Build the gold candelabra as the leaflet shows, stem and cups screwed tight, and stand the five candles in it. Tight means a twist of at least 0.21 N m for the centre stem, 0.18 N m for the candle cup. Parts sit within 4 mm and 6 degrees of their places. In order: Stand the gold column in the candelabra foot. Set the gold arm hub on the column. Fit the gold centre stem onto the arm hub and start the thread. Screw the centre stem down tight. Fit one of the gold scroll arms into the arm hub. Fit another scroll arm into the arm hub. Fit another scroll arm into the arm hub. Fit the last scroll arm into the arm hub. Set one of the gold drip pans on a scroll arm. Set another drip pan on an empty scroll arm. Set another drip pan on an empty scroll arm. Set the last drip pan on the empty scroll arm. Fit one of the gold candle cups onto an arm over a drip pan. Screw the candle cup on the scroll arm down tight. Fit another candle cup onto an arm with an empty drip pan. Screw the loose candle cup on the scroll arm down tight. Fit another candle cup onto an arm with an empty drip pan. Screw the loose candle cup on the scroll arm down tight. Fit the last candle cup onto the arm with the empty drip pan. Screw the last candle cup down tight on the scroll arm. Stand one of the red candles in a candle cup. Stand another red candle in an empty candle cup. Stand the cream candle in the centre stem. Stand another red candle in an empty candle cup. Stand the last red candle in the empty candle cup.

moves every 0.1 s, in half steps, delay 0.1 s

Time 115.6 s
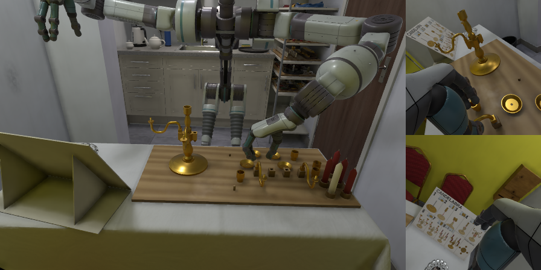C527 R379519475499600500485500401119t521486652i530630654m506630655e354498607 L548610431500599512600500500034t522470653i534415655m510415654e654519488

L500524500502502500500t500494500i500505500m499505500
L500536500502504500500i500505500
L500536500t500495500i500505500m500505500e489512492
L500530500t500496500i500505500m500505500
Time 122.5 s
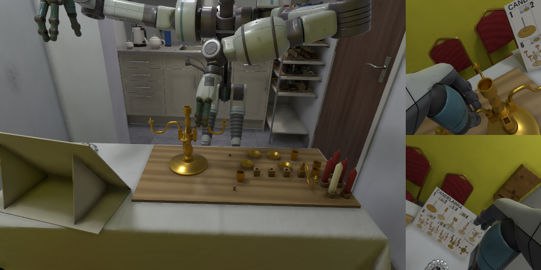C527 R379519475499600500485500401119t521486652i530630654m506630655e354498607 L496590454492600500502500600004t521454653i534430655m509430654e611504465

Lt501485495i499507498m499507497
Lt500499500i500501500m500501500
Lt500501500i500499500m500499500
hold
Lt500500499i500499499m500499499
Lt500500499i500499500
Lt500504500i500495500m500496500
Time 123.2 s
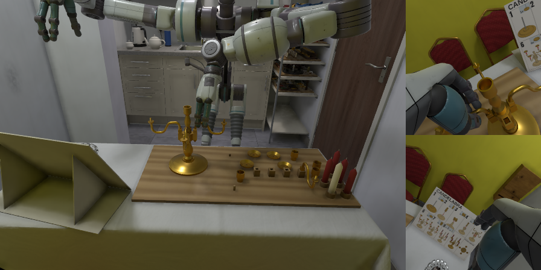C527 R379519475499600500485500401119t521486652i530630654m506630655e354498607 L496591454492600500502500600008t521456653i534428655m509428654e611504465

Lt500509500i500491500m500491500
Lt500511500i500490500m500489500
Lt500510500i500491500m500490500
hold
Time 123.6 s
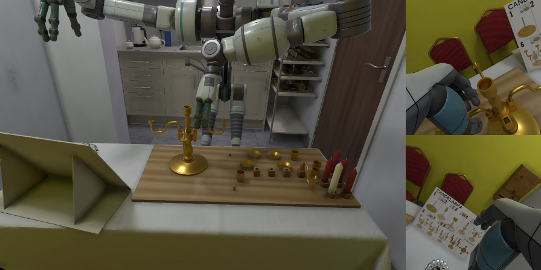C527 R379519475499600500485500401119t521486652i530630654m506630655e354498607 L496591454492600500502500600029t521467653i534417654m509417654e611504465

hold
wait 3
L500500500500502500500
hold
hold
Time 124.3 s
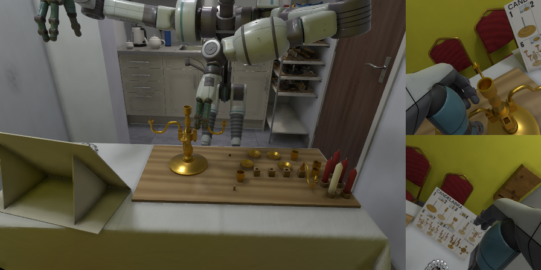C527 R379519475499600500485500401119t521486652i530630654m506630655e354498607 L496591454492600500503500600035t521470653i534415654m509414654e611504465

L500494500
L500478500
L508460499500498500500e505472507
L523448495500496498500e525462512
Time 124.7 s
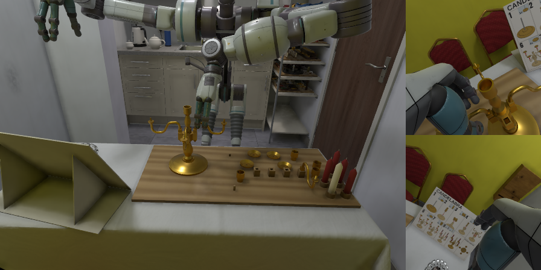C527 R379519475499600500485500401119t521486652i530630654m506630655e354498607 L496588454492600500503500600035t521470653i534415654m509414654e612502466

L548448487500490498500e548466519
L580460477504478499500e567476528
L603474472506464499500e570486532
L610484469507454497500e566490530
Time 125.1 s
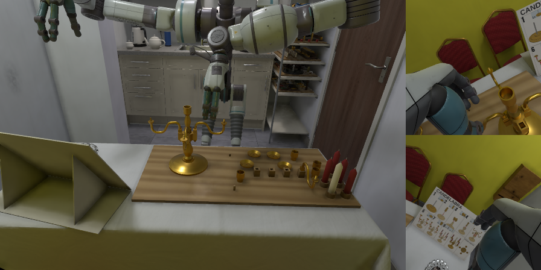C527 R379519475500600500485500401119t521486652i530630654m506630655e354498607 L511578450492600501488498599035t521470653i534415654m509414654e624496471

L609498471509446495500e551500524
L607512473509444493500e542506520
L602506468507442493500e538500520
L601512470507442491500e534502517
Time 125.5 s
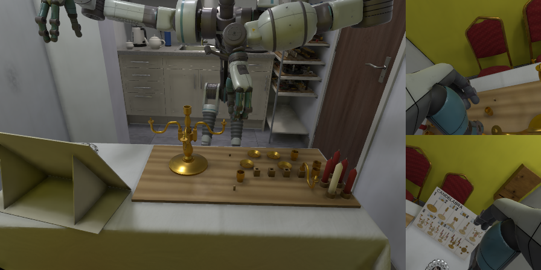C527 R379519475499600500485500401119t521486652i530630654m506630655e354497607 L529578445493600503457494590035t521470653i534415654m509414654e634496476

L605530475509442491500e529522512
L601524470507444491500e530514514
L601532472507444491500e525524512
L599530470505444491500e524518514
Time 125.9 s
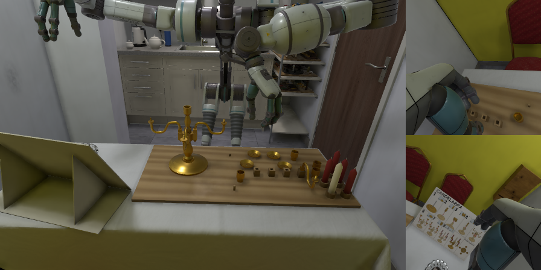C527 R379520475499600500485500401119t521486652i530630654m506630655e354498607 L550583440496600507426492567035t521470653i534415654m509414654e641500480

L599544474506442489500e521524509
L597542472506442489500e517520509
L595558475506444489500e512532504
L593560473503446490500
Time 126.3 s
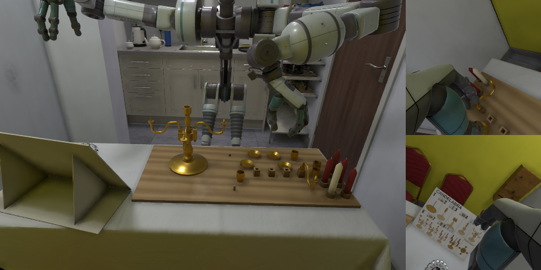C527 R379520475499600500485500401119t521486652i530630654m506630655e354498607 L570591435498599510405495532035t521470653i534415654m509414654e645505482

L586570476503454490500
L576574481503466492500
L553566485501480494500
L529552492e502520500
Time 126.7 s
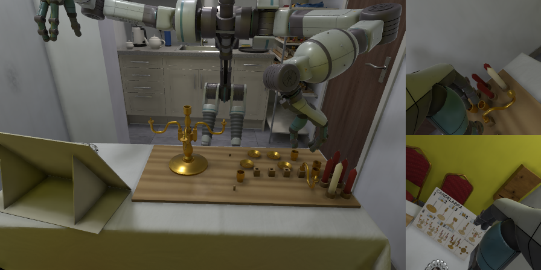C527 R379519475499600500485500401119t521486652i530630654m506630655e354498607 L586604431500599512400499504035t521470653i534415654m509414654e648513483

L510532497498496498500e496508497
L502516500
hold
hold
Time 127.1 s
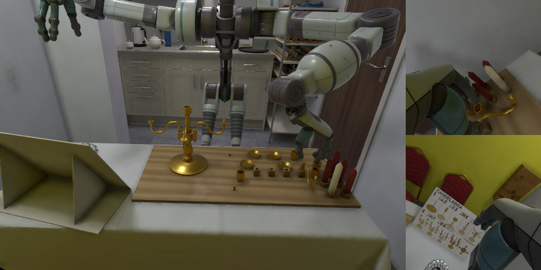C527 R379519475499600500485500401119t521486652i530630654m506630655e354498607 L588610430501599512400501501035t521470653i534415654m509414654e647514482

hold
L500510500500502502500t500499500i500501500
L500524500t500495500i500504500m500504500
L502536502502502500500i500504500
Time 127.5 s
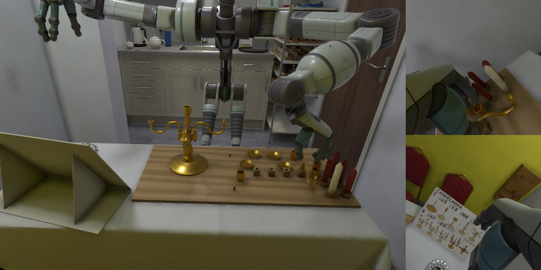C527 R379519475499600500485500401119t521486652i530630654m506630655e354498607 L589612430500599512400500502032t521468653i534416654m509415654e647515482

L502538500502502500500t500496500i500505500m500504500
L500530500t500497500i500505500m500504500
L500520500t500497500i500505500m500504500
L500508500t500497500i500505500m500504500
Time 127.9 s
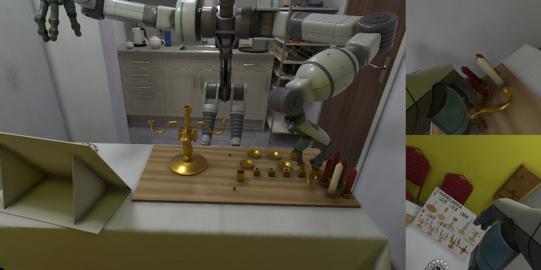C527 R379519475499600500485500401119t521486652i530630654m506630655e354498607 L589618430500599513400500502021t521463653i534422655m509421654e646518482

Lt500497500i500505500m500504500
Lt500497500i500505500m500504500
Lt500496500i500505500m500504500
Lt500496500i500505500m500504500
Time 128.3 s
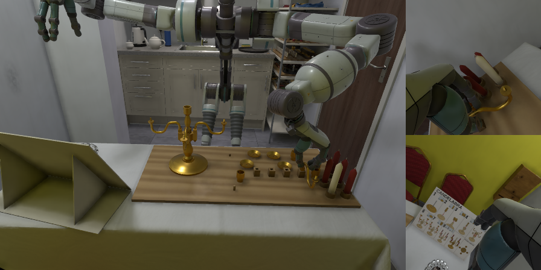C527 R379519475499600500485500401119t521486652i530630654m506630655e354498607 L589619430500599513400500502013t521460653i534428655m509425654e646519482

Lt500496500i500501500m500504500
Lt500496500m500504500
Lt500496500m500504500
Lt499500500i500502500m501500500
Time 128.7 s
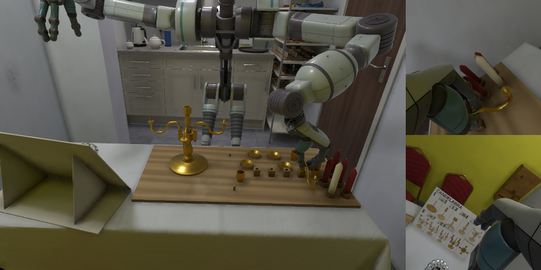C527 R379519475499600500485500401119t521486652i530630654m506630655e354498607 L589619430500599513400500502006t522456653i534429655m509430655e646519482

Lt501491497i499507498m500504498
Lt502480493i498512496m499509495
L500490500t503473489i497514494m498512493
L498472498m499512494e502482500
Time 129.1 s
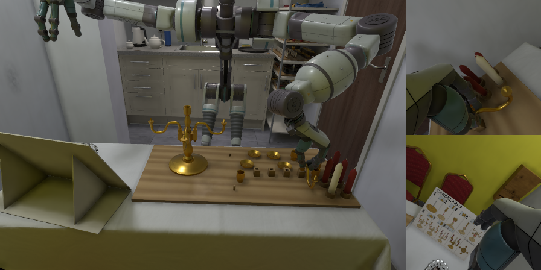C527 R379519475499600500485500401119t521486652i530630654m506630655e354498607 L589618430500599513400500502003t521454653i534431655m509431654e646519482

L498442498498502500500t503474490i497514495e509466505
L496410499498508502500e516454512
L487388506498520502500e523446520
L475380517499536504500e530444527
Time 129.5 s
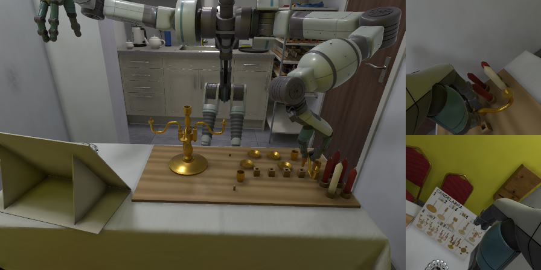C527 R379519475499600500485500401119t521486652i530630654m506630655e354498607 L587599430500599511401499512003t521454653i535431655m510431654e649510484

L466396527499550506500e530452529
L461412533497558506500e536456533
L457432534495560505500e532466531
L455444534497562506500e526472528
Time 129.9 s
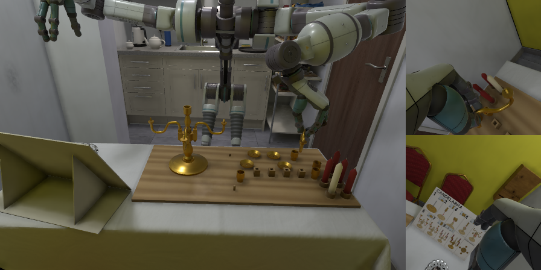C527 R379519475499600500485500401119t521486652i530630654m506630655e354498607 L579583437500600508413496550002t521454653i535431655m510431654e655501490

L452454536497562506500e524478528
L448456535497560506500e525482526
L444460538497560508500e523488526
L442468538497560506500e519492521
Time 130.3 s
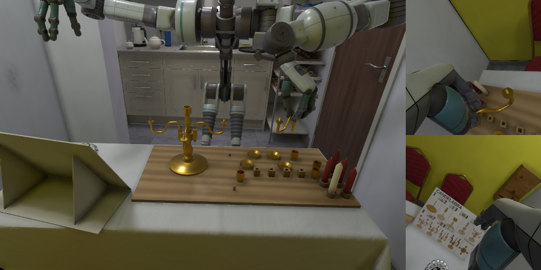C527 R379519475499600500485500401119t521486652i530630654m506630655e354498607 L570575443501600507437495578002t521454653i535431655m510431654e660497495

L438472537495562505500e516492518
L436476535495562505500e512494516
L434480535497562506500e510496514
L434484535497560506500e510498512
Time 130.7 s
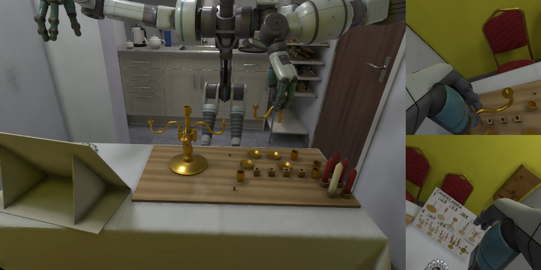C527 R379519475499600500485500401119t521486652i530630654m506630655e354498607 L557570450501600503476497597002t521454653i535431655m510431654e662496498

L433486533497560504500e503498505
L431486530497562504500e500500502
L429492530497562504500e500500500
L429498528497562504500e495502495
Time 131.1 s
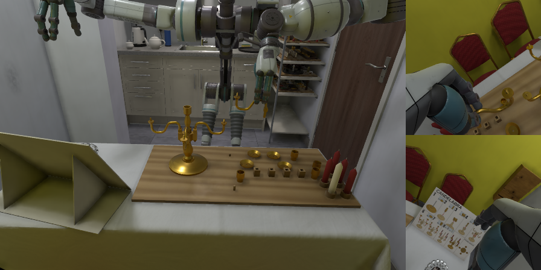C527 R379519475499600500485500401119t521486652i530630654m506630655e354498607 L544568457501600500518500598002t521454653i535431655m510431654e662495498

L428498526497562504500t504474490i496514494e489502490
L426492524497562504500e482496485
L428506526498560502500e477500478
Re500502500 L426506522498560502500e473496476
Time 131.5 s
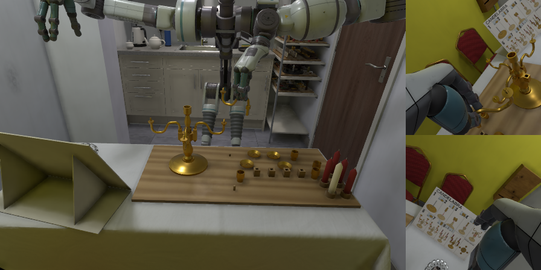C527 R379519475499600500485500401119t521486652i530630654m506630655e354497607 L529567462501600497558502582003t522454653i533431655m510431654e658494494

L424510519498562502500e466500471
L423506515498562502500e458492468
L425508513498560500500
L425512513498560500500
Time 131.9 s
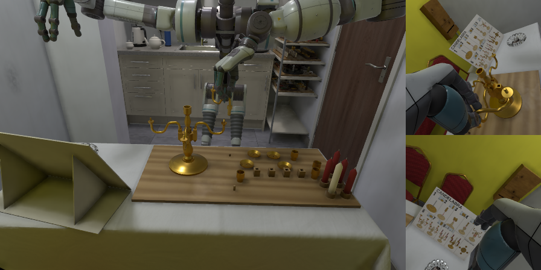C527 R379519475499600500485500401119t521486652i530630654m506630655e354497607 L514569465501600494586502550003t522454653i533431655m510431654e649492487

L417518512498562498500
L408524509498562498500e411496443
L398532507498554498500e398502437
L396540503498542500500e391508442
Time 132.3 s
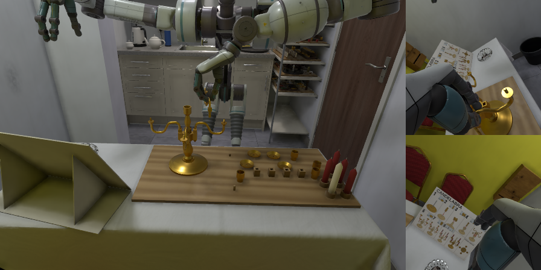C527 R379519475499600500485500401119t521486652i530630654m506630654e354496607 L497572468501600491599500511003t522454653i533431655m510431654e633490477

L413544502500528500500
L442534498
L472524498
L494514501500500502500
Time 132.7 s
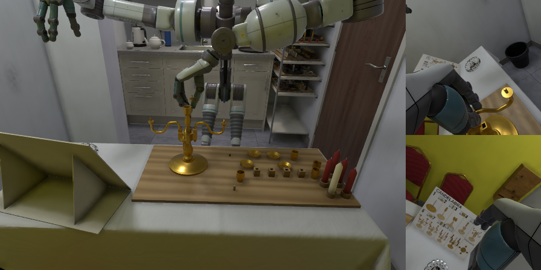C527 R378520475499600500485500401119t521486652i530630654m506630655e354497607 L484580468500600491600500498003t522454653i533431655m510431654e619494469

hold
L500498500
hold
hold
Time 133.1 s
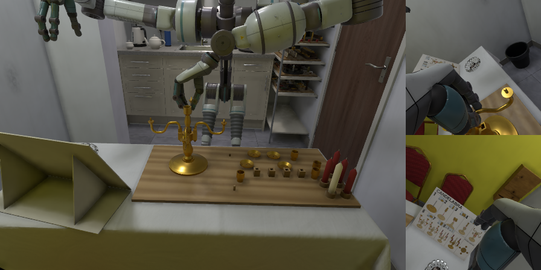C527 R379519475499600500485500401119t521486652i530630654m506630655e354498607 L484580468499600491600500498003t522454653i533431655m510431654e619494469

hold
L500502500502500500500
L498504498504498499500
L499506496504496499500
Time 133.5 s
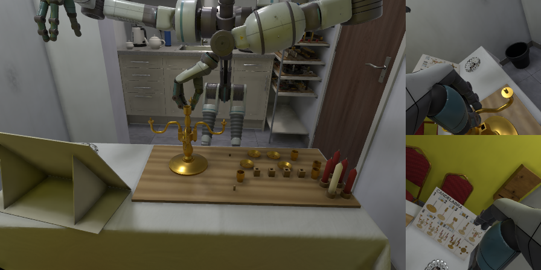C527 R379519475499600500485500401119t521486652i530630654m506630655e354498607 L483581468500600492600500499003t522454653i533431655m510431654e618495469

L497506495504496499500
L498508498
L498508500502498498500
L498508500502498500500
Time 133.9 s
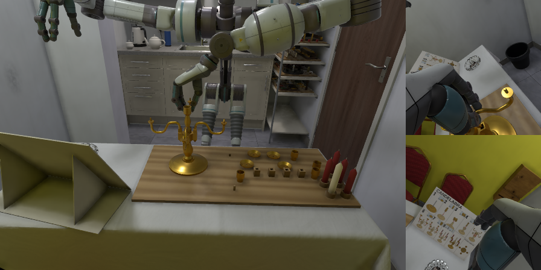C527 R379519475499600500485500401119t521486652i530630654m506630655e354498607 L483583467501600494600499501003t522454653i533431655m510431654e618496469

L498508500502498500500
L500510500
L500512500
L500512500
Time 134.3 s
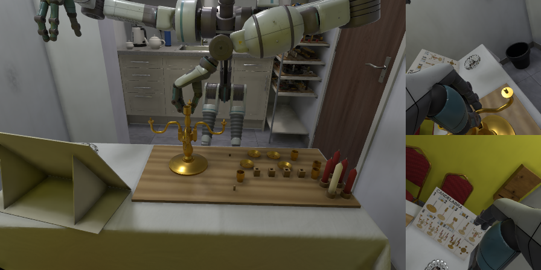C527 R379519475499600500485500401119t521486652i530630654m506630655e354498607 L483585467501600495600499502003t522454653i533431655m510431654e617497468

L500510500
L500510500
L500512500
L500512500e494498499
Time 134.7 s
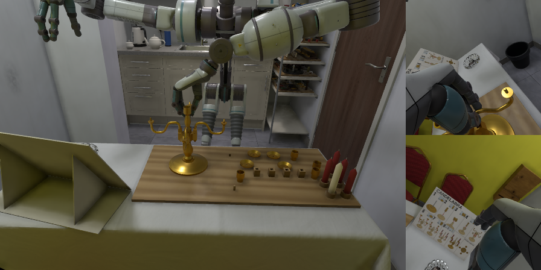C527 R379519475499600500485500401119t521486652i530630654m506630655e354498607 L483587467501600495600499502003t522454653i533431655m510431654e617499468

L500512500e494498499
L500510500e494502499
L502516502
L500510500
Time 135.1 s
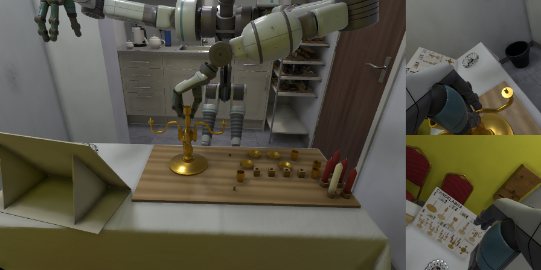C527 R379519475499600500485500401119t521486652i530630654m506630655e354497607 L483590467501600495600499502003t522454653i533431655m510431654e616499468

L500506500
L500502498
L500500500
hold
hold
